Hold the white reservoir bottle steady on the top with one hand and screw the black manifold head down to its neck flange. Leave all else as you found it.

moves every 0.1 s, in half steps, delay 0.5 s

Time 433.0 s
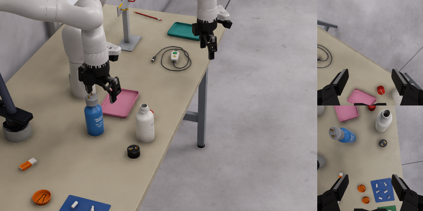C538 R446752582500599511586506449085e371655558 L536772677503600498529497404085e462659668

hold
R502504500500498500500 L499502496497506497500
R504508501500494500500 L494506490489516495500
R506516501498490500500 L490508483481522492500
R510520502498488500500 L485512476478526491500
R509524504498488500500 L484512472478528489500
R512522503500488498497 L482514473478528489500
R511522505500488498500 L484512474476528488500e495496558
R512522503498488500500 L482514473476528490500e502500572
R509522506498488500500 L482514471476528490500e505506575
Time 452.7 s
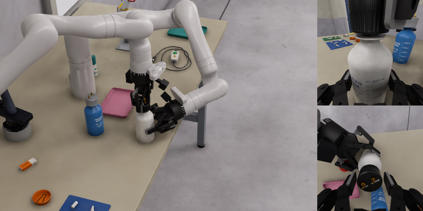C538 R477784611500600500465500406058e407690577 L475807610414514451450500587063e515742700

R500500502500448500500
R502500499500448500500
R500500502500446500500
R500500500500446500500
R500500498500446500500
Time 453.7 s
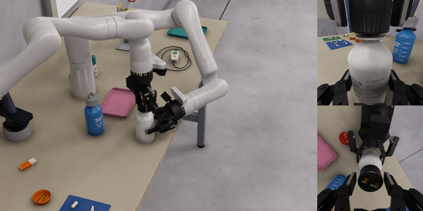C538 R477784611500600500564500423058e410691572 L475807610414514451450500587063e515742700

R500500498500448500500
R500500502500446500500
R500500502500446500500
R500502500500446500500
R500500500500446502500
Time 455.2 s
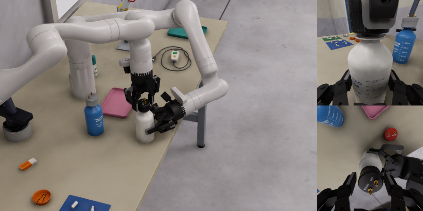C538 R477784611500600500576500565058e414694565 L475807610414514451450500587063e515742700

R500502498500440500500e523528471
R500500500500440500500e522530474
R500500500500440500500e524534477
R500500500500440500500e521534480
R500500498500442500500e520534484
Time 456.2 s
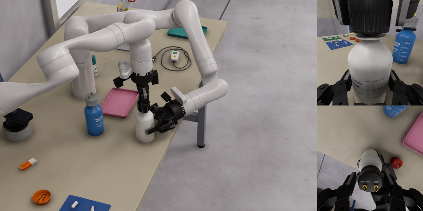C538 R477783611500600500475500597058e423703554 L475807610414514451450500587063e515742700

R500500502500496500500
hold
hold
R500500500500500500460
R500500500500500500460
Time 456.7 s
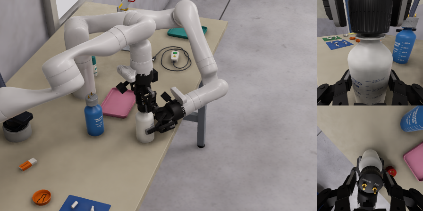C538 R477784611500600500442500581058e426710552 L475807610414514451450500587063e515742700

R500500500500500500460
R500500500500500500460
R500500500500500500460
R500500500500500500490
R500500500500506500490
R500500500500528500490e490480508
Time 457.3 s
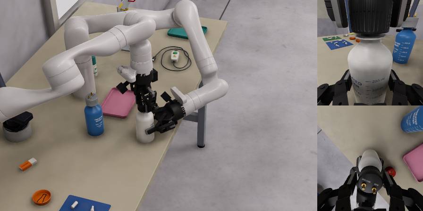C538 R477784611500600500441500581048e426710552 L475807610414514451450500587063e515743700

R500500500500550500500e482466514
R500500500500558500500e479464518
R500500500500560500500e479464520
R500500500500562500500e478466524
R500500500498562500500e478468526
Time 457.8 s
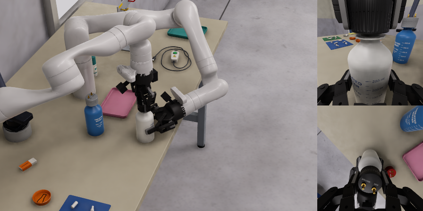C538 R477784611500600500445500584043e426710552 L475807610414514451450500587063e515742700

R500500500498562500500e477470529
R500500498500564500500e474470531
R500500498500564500500e475474535
R500500498498562500500e475478535
R500500500498558500500e477484536
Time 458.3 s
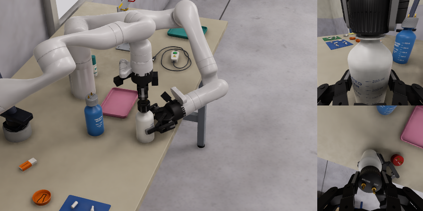C538 R477784611500600500500500600043e420700557 L475807610414514451450500587063e515743700

R500500498498556500500e478486534
R500500498500554500500e483490531
R500500498500554500500
R500500498498554500500
R500500498498554500500
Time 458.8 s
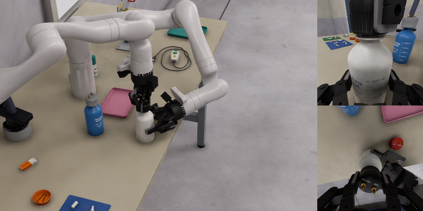C538 R477784611500600500552500585043e414693566 L475807610414514451450500587063e515743700

R500500498500554500500
R499500498500554500500
R499500498498554500500
R500500498498554501500
R500500498500554502500
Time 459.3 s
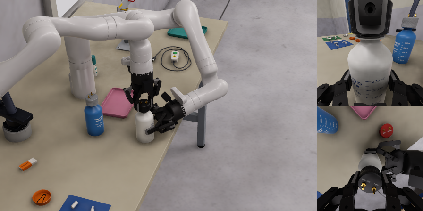C538 R477784611500600500591500542043e410691572 L475807610414514451450500587063e515742700

R499500498500554500500
R498500500498552500500
R498500500498554501500
R499500498500554502500
R499500498500554500500
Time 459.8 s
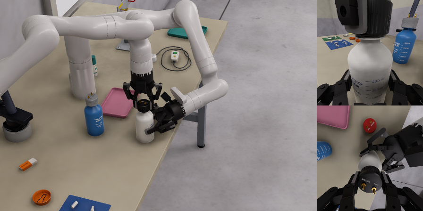C538 R477784611500600501599500490043e408690575 L475807610414514451450499587063e515742700

R498500500500554500500
R498500500498554501500
R498500500500554502500
R498500500500554502500
R498500500500554502500
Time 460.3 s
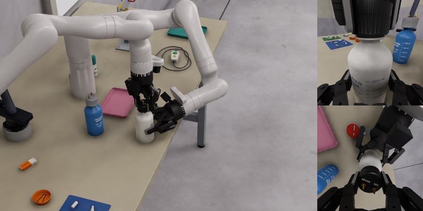C538 R477784611500600501581500441043e407690577 L475807610414515451450499587063e515742700

R498500500500552502500
R498500500500552502500
R498500500498554501500
R498500500498554501500
R498500500500554500500e494504517
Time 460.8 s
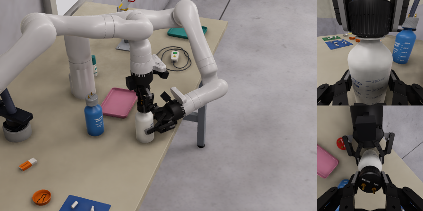C538 R477784611500600501540500408043e406690580 L475807610414515451450499587063e515742700

R498500500500554500500
R498500501500554502500
R500500502500554502500
R498500500500554502500
R498500501500554500500
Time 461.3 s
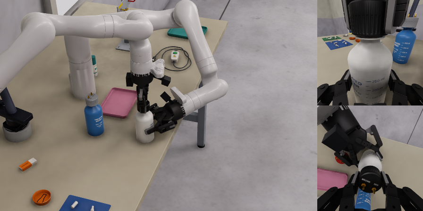C538 R477784611500600500494500400043e405691582 L475807610414514451450500587063e515742700

R498500501500554500500
R500500502500552502500
R500500500500552502500
R498500500500554502500
R498500501500554500500
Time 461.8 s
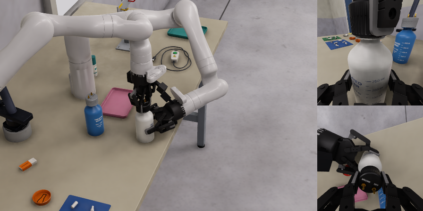C538 R477785611500600500440501420043e404691586 L475807610414514451450500587063e515742700

R500500502500554500500
R500500502500554502500
R500500500500552502500
R500500500500552500500
R498500500500552500500e494508515
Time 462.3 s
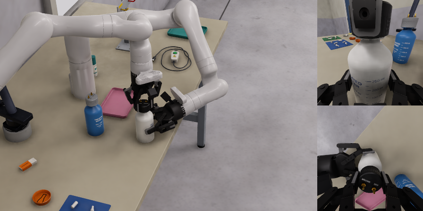C538 R477785611500600500410500456043e403692588 L475807610414514451450500587063e515742700

R500500500500552500500e492514525
R500502502500552502500e493520531
R500502500500554502500e492526533
R500502500500556500500e491528537
R500502500500558500500e491532537
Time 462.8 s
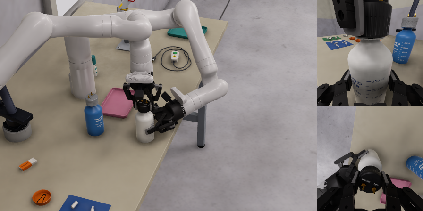C538 R477785611500600500401500512043e402693591 L475807610414514451450500587063e515743700

R500502500500560500500e496536534
R500502500500558500500e497536530
R500500500500556500500e500536527
R500500500500550502500e501534521 L500500500500498500500
R500500498500542500500e503524513
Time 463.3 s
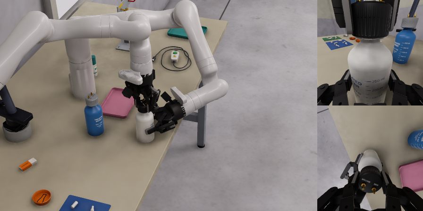C538 R477785611500600500417500556043e399698599 L475807610414514451450500587063e515743700

R500500498500530500500
R500500498
hold
hold
hold
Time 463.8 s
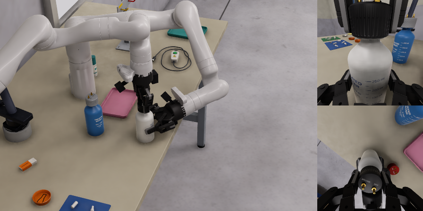C538 R477785611500600500457500590043e398708607 L475807611413514452451500587063e515743700

hold
hold
R501500496
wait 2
R500500498498508500527 L500500500498494500522
hold
L500500500500492500500
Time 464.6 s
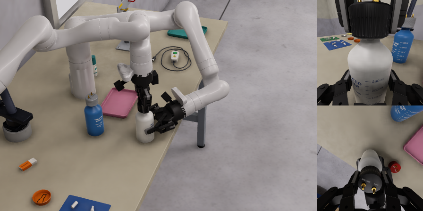C538 R477785611500600500466500594043e398709608 L475807611413514453453500588063e516743699

hold
hold
hold
R500498500 L504500501
R500484500 L515498508
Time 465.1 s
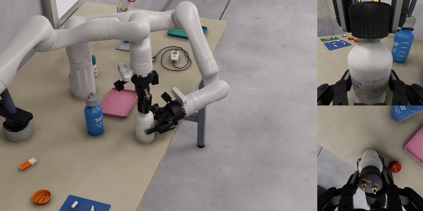C538 R477785611500600500468500595055e398709608 L475807610413514453452500588064e515743699

R500468500502500499506 L529494517
R498450500507500489500 L543490526
R494442499511500478512 L552486531
R488430497515500471500 L560482534
R480428489513500470500e401426520 L562476535
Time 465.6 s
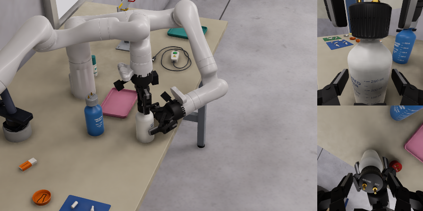C538 R477785611500600500469500595071e398709608 L475807610414514450450500586085e515743701

R474436488513500470503e400434516 L558474534
R473452492513500470500 L545474527
R478470489510500476500 L531480517
R487486493505500487500
hold
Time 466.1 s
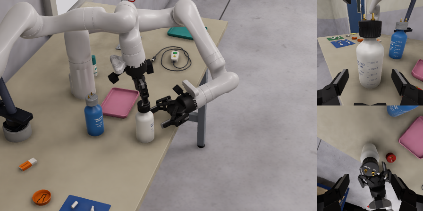C538 R476771610515599508469497595083e386696610 L488804618415514450449500586085e515743703

L499500498
hold
hold
hold
hold
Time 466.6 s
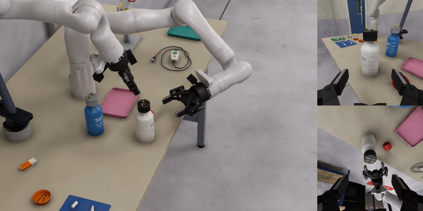C538 R470760607536592518468494594085e365682611 L499798624415515450449500586085e515742703

hold
hold
hold
hold
hold
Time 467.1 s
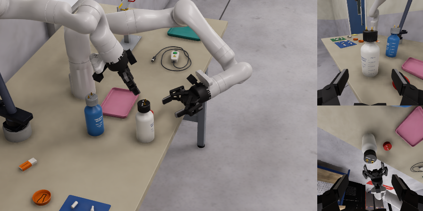C538 R470760607537591518468494595085e364682612 L499798624414514450450500586085e515743702

hold
hold
hold
hold
hold
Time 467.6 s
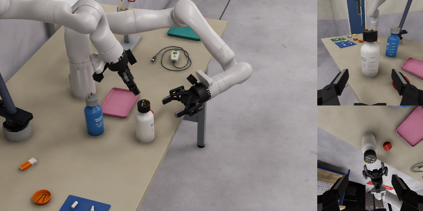C538 R470760607537591518468494595085e364682612 L499798624414514450450500586085e515743702

done
